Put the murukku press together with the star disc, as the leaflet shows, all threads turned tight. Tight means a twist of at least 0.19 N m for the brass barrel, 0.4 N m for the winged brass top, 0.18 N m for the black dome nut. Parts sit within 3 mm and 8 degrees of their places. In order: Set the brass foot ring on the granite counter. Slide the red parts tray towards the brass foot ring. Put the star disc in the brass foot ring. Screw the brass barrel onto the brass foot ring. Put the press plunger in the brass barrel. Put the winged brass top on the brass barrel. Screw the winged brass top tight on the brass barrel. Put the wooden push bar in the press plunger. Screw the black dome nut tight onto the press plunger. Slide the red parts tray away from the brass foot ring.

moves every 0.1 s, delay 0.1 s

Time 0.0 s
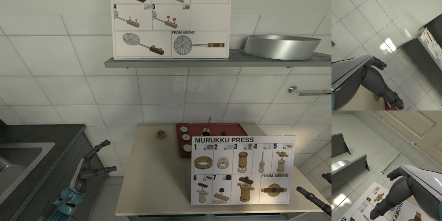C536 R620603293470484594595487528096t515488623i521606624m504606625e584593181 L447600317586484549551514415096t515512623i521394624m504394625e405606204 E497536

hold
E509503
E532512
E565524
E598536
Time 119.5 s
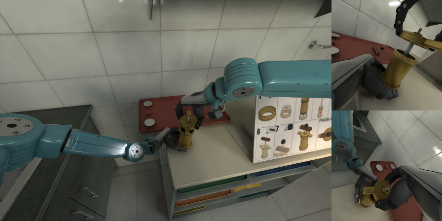C540 R521578329500600501432500574057t514509624i524581625m506582625e609525294 L520610330590542493492501400037t514490624i514423625m506455562e419552288 E490540

R500502500t504533494
R500502500
R500502500
R500502500
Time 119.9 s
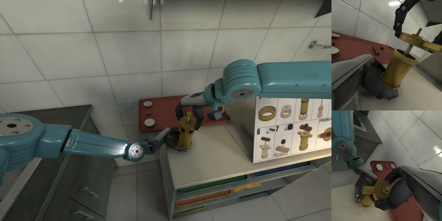C540 R521578329500600500432500574057t515509625i524581625m506581625e609525294 L520610330590542493492501400037t514490624i514423625m506455562e419552288 E490540

R500503501
R500504501
R500506500
R500507500
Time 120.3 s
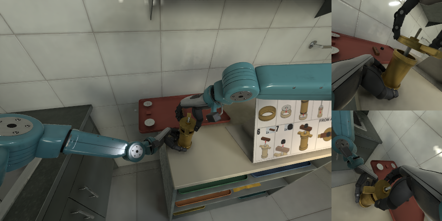C540 R521580329500600501432500574057t515509625i524581625m506581625e609526294 L520610330590542493492501400037t514491624i514423625m506455562e419552288 E490540

R500507500
R500506500
hold
R500501500
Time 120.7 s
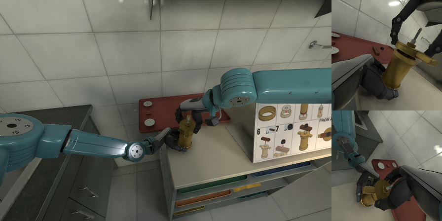C540 R521583329500600500432500574057t516509625i524581625m506581625e609527295 L520610330590542493492501400037t514491624i514423625m506455562e419552288 E490540

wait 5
Rt501534493m501484496
R500498500
hold
R500499501
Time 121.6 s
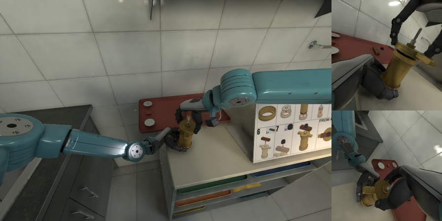C540 R521583329500600500432500574057t515509624i524581625m507582625e609527295 L520610330590542493492501400037t514491624i514423625m506455562e419552288 E490540

hold
R500500500
hold
R500502500
R500503500
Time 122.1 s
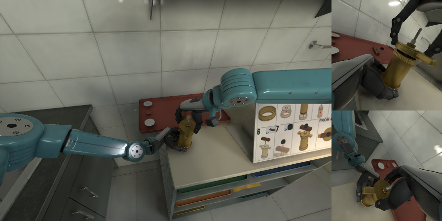C540 R521583329500600501432500574057t514509624i524581625m507582625e609527295 L520610330590542493492501400037t514490624i514423625m506455562e419552288 E490540

R500503500
R499503500
R500504500
R500504500t503534493
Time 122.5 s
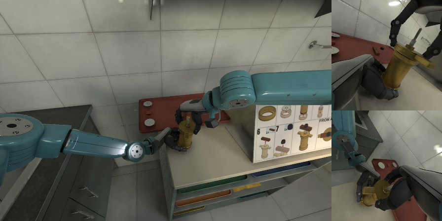C540 R521584329500600501432500574057t514509624i524581625m507582625e609528295 L520610330590542493492501400037t514491624i514423625m506455562e419552288 E490540

R500503500
R500502500
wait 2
R500502500t502517499i499491500m500492499
Rt500499500i500499500m500499500
Ri500501500m500501500
Rt500499500i500502500m500502500
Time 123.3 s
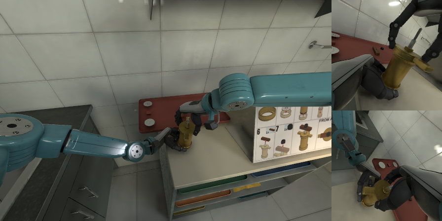C540 R521586329500600501432499574060t514507624i524582625m507582625e609529295 L520610330590542493492501400037t514490624i514423625m506455562e419552288 E490540

Rt500499500i500502500m500502500
Rt500498500i500503500m500503500
Rt500494500i500508500m500508500
Rt501490500i500512500m500512500
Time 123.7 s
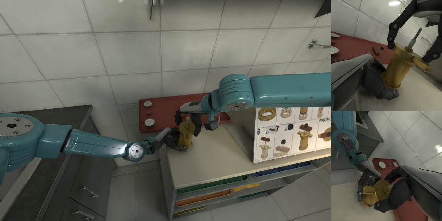C540 R521586329500600501432500574066t514505624i524585625m507586625e609529295 L520610330590542493492501400037t514490624i514423625m506455562e419552288 E490540

Rt501493500
Ri499505500
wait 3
R500499501
R508496505497500496500
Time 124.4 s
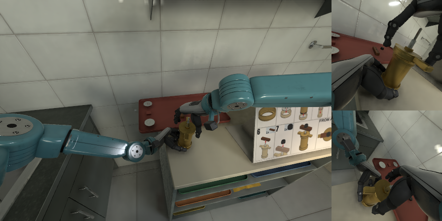C540 R521586329500600501432500574085t515497624i524597625m507596625e609529295 L520610330590542493492501400037t514490624i514423625m506455562e419552288 E490540

R521492511492501491500
R530490510488501489500e501486497
R534491502486500488500
R533494491488497490500
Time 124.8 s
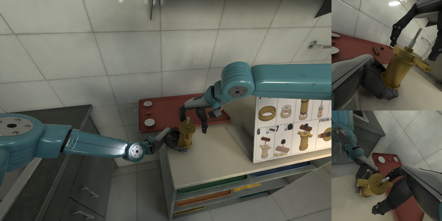C540 R529583332510599491433514573086t515497624i524596625m507598625e609526294 L520610330590542493492501400037t514490624i514423625m506455562e419552288 E490540

R529498479494494494500m499497500
R520500470498492498500
R509500464500490499500i501495501m499499500
R495500465499490500500i502495501
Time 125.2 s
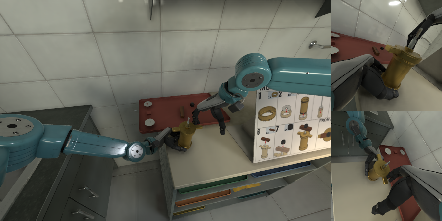C540 R541582324520596482430527566086t515497624i522600625m507596625e615526288 L520610330590542492491501400037t514491624i514423625m506455562e419553288 E490540

R483501470499490500500i502495501
R473501479499490500500e484490514
R466500489499490500500i502498500
R464500502499489500500i501500500m501503500
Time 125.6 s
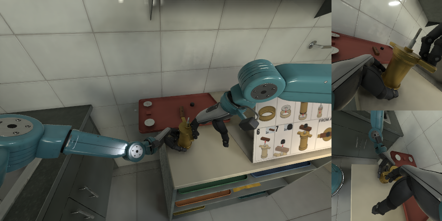C540 R537582313523596484423527557083t515497624i523594626m506595625e614525289 L520610330590542492491501400037t514491624i514423625m506455562e419553288 E490540

R465501516500490500500m501504500
R472502527500490500500i500503500m501506500
R481502536500490501500m501507500
R493501541500490501500m500507500e485505511
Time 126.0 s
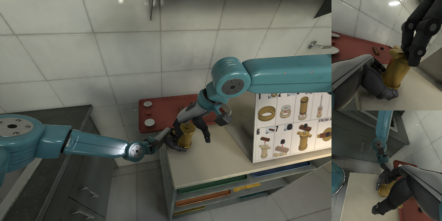C540 R522582317525596488415528544082t515497624i524595626m507593625e602523299 L520611330590542492491501400037t514490624i514423625m506455562e419553288 E490540

R506501542500491500500m499506500e492504506
R518501538500491500500
R529500530500491500500m498502499
R536500518501493500500m498499499
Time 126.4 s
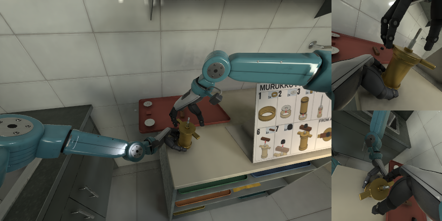C540 R522582331526596490410528532086t515497624i524596626m508599626e598525302 L520610330590542492491501400037t514490624i514423625m506455562e419553288 E490540

R538500505501496500500m498497500
R536501491i499499500m499496500
R532501478i499496500
R522501469i500494500m501498500
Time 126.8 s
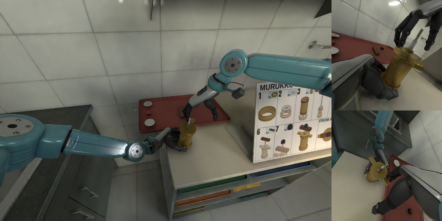C540 R536582337526596493407527524088t515497624i524600625m506599625e607529296 L520610330590542492491501400037t514490624i514423625m506455562e419553288 E490540

R510501463i502494501e519499481
R497500462
R485500465
R483500475
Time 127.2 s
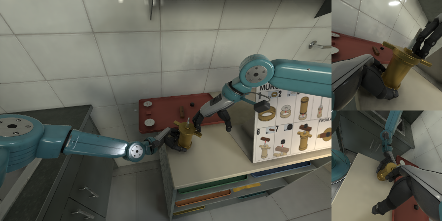C540 R544583324527596494407527525085t515497624i523596625m506597625e616529288 L520611330590542492491501400037t514491624i514423625m506455562e419553288 E490540

R489501488
Ri501502500
hold
Ri501503500m500501501
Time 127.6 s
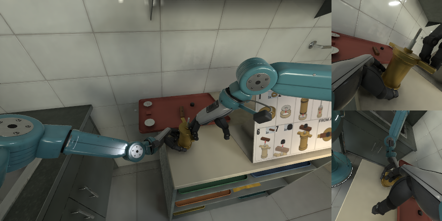C540 R539583316527596493407528525083t515497624i524593626m507596625e615528289 L520611330590542492491501400037t514491624i514423625m506455562e419553288 E490540

R497500499i501504499
R484500497
R469501496i501504499
R462501503e471490524
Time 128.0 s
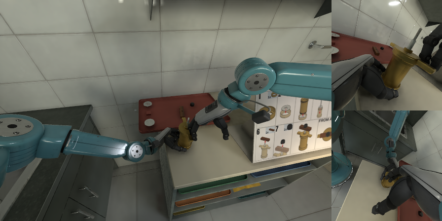C540 R536583315527596493407528524083t515497624i524595626m507594626e613528290 L520611330590542492491501400037t514491624i514423625m506455562e419553288 E490540

R464501514i500501500m500506499e467491524
R472501526i499499500m500507499e472496520
R481501534e476500516
R494500537m499505499
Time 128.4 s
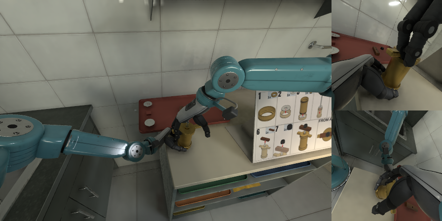C540 R523583320527596493407528524084t515497624i524597625m507595625e601525300 L520611330590542492491501400037t514490624i514423625m506455562e419553288 E490540

R507500537
R520500532
R529501525m498501500
R535501513m498499501
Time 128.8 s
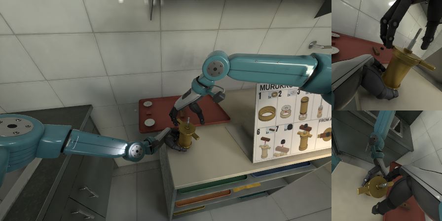C540 R524583334527596493407528524087t515497624i524596625m507600624e598527302 L520610330590542492491501400037t514491624i514423625m506455562e419553288 E490540

R538500501m498497501
R536500488m499496501e529500478
R530501477i500496501m501497500
R519501467i501494502
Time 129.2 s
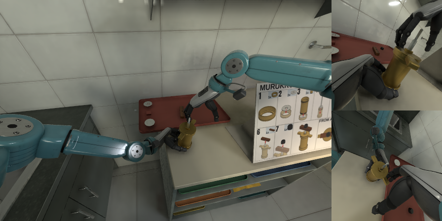C540 R539583336526596493407527525088t515497624i523601624m505598625e608529296 L520610330590542492491501400037t514491624i514423625m506455562e419553288 E490540

R508501462
R494500463i502495501
R483500466
R472500475i502499500
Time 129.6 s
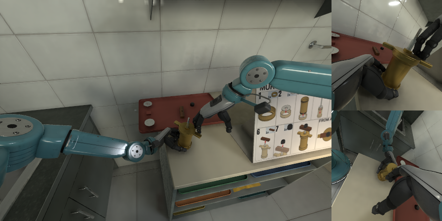C540 R543583322527596494407527525084t515497624i523594626m506597625e616530288 L520610330590542492491501400037t514491624i514423625m506455562e419553288 E490540

R465501485
R461501499i501502500m500503500e472488524
R463501510i500503499m500506500
R469501523
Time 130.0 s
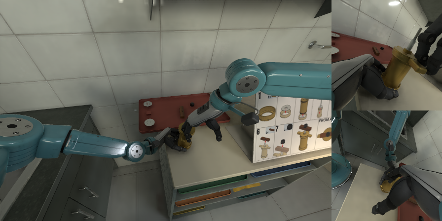C540 R530583315527596493407528525081t515497624i525594626m506592625e609527295 L520610330590542492491501400037t514490624i514423625m506455562e419553288 E490540

R478502532i499502500m500507500
R491501538i499501500m500507500
R501501536501500502500
R505504521502500508500
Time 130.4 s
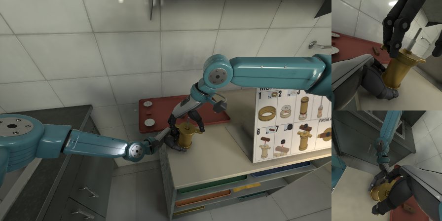C540 R521583326527596493407528524085t515497624i524596626m507597626e598526302 L520610330590542492491501400037t514490624i514423625m506455562e419553288 E490540

R504508503504501514500
R503510493505501518500m499499500
R503509492505500517500m499498500
R502506495503500511500m499497500
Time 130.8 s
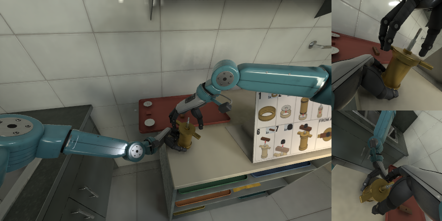C540 R521586330510599497404510525087t515497624i524596625m507600625e605532298 L520610330590542492491501400037t514490624i514423625m506455562e419553288 E490540

Rm500497500e506501495
R499500499500500501500
hold
hold
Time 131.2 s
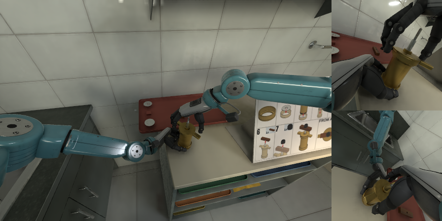C540 R521587329500600500403500525085t515497624i524596625m506597625e610535295 L520610330590542492491501400037t514490624i514423625m506455562e419553288 E490540

Rt500505500i500495500m500495500
hold
Rt500505500i500495500m500495500
Rt500505500i500495500m500495500
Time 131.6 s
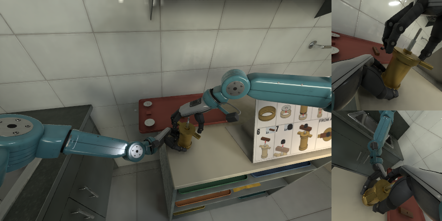C540 R521587329500600500403500525076t515501624i524592625m506592625e610535295 L520610330590542492491501400037t514490624i514423625m506455562e419553288 E490540

Rt500505500i500495500m500495500
Rt500505500i500495500m500495500
Rt500505500i500495500m500495500
Rt500504500i500495500m500501500
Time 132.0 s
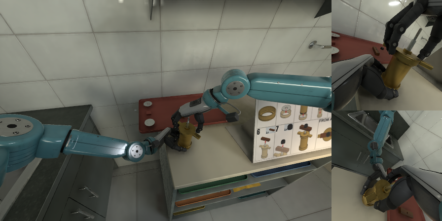C540 R521587329500600500403500525065t515507624i523586625m506587625e610534295 L520610330590542492491501400037t514490624i514423625m506455562e419553288 E490540

Rt499500500i500499500m500501500
Rt500511500i500495500m500494499
Rt501523497i499489499m500487498
Rt502532494i499484498m499484497
Ri499484498
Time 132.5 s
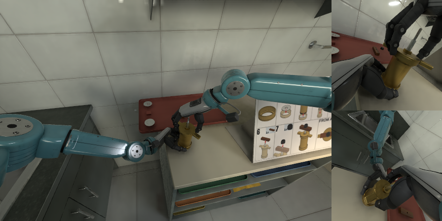C540 R521587329500600500403500525059t515510624i524584625m507585625e610534295 L520610330590542492491501400037t514490624i514423625m506455562e419553288 E490540

Rt503533494i499481498m499484497
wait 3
Lt500483498i502517497
Lt501500500i500501500
Lt500501500i500499500
Lt500501500i500499500
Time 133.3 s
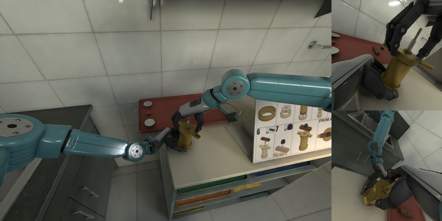C540 R521587329500600500403500525058t515511625i525583625m507584625e610534295 L520610330590542493492501400039t514492624i514421625m506455562e419553288 E490540

Lt500501500i500499500
Lt500502500i500498500
Rt504533493i498482498 Lt500503500i500493500m500501504
Lt500501500m500502507
L500500500t500498500i500497500m500501508
L500500499i501500500m500500506
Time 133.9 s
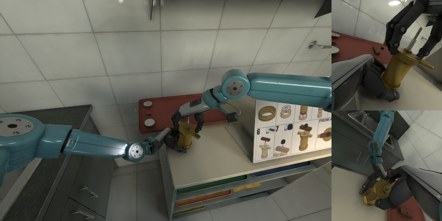C540 R521587329500600500403500525058t516511625i524583625m507584625e610534295 L520611330590542492492500400045t515495624i514414625m506456566e419553288 E490540

L499500498499500500500m500500505
L499500498t500498500m500500503
L500501498m500500503
Lm500500503
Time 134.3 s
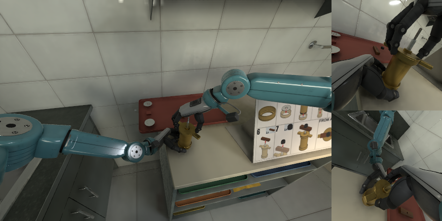C540 R521587329500600500403500525058t516511625i524583625m506584625e610535295 L520611329590542492492499400042t515493624i515414625m506457573e419552288 E490540

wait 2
Lt501498500i500502500
Lt501496500i500505500m500499500
Lt500496500
Lt500496500i500499500
Lt500501500i500501500m500500501
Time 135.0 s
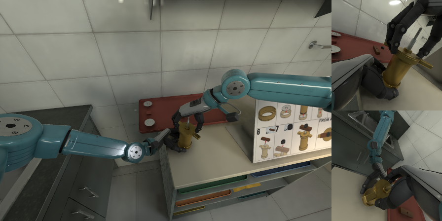C540 R521587329500600500403500525058t516511625i524583625m506584625e610534295 L520611329590542492492500400037t515488624i515417625m506456573e419552288 E490540

Lt501489499i501513499m500500499
Lt501477497i502525496m500500497
Lt502469494i503532493
Lm500500497
Lt503468492i503533492m500500497
Lm500500497
Lt503468493m500500497
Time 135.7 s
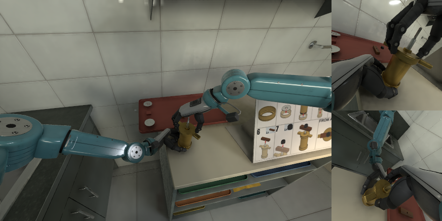C540 R521587329500600500403500525058t516511625i524583625m506584625e610534295 L520611329590542492491499400034t515486624i515419625m506456569e419552288 E490540

hold
Lm500500497
hold
Lm500500497
R500502500
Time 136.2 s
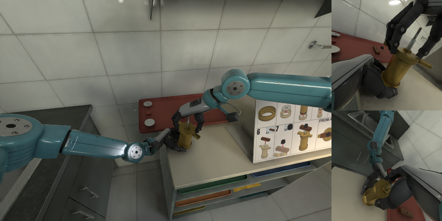C540 R521587329500600500403500525058t516511625i524583625m506584625e610534295 L520611329590542492491500400034t515487624i515419625m506456565e419552288 E490540

R500506500
R500508500500508500500
R500507500500521500500t501533493i498482497
R501507500500530499500
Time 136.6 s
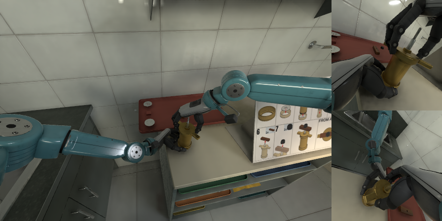C540 R521588329500600500404500529058t516510624i524582626m506583625e610535295 L520611329590542492491500400034t515486624i515419625m506456563e419552288 E490540

R501507500499533499500m500486498
R501507500499533500500
R501506501500533500500
R501506500500531500500e489497509
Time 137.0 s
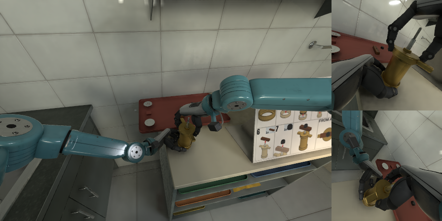C540 R521588329499600500430500571058t514510624i524582625m507583625e610533295 L520611329590542492491500400034t515486624i515418625m507456563e419553288 E490540

R501506501499529500500t506534493
R502506501499527499500
R503506501499525499500
R503506501500523499500t510534493i497484498
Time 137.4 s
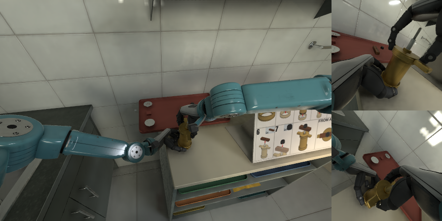C540 R521588329499600500462499592057t511510624i525581625m508584625e605532299 L520611329590542492491500400034t514486624i515418625m507456563e419553288 E490540

R503506500499520499500
R502506500499515499500
Rt512534493
hold
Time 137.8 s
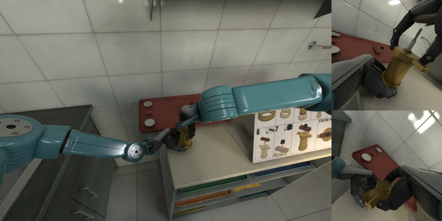C540 R521588329500600501483499599057t511510624i524581625m509584625e599532303 L520611329590542491491499400034t514486624i515418625m507456563e419553288 E490540

hold
R502506500499506500500t513534493m497484497
R502505500499510500500e493497504
R502505500498510500500t514534493e490499505
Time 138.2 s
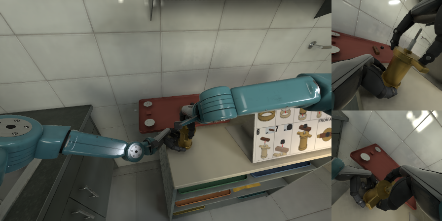C540 R521588329499600501485499599057t511510624i524581625m508584625e598532303 L520611329590542491491499400034t514486624i515418625m506456563e418553288 E490540

R502506500498508499500e494499504
R502505500499506500500e494502503
hold
Lt506469493m500499500
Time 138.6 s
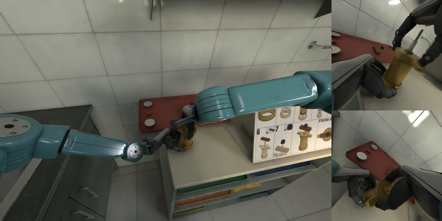C540 R521588329500600501494499600057t514510624i524581625m507583625e596530304 L519611329590542491491499400033t513486624i515420625m506456563e418552288 E490540

R500505501 L503501500
hold
Rt513534493m499485498 Lt503484498i502517498
Lt500501500i500501500m500501500
Li500499500
Lt500501500i500499500
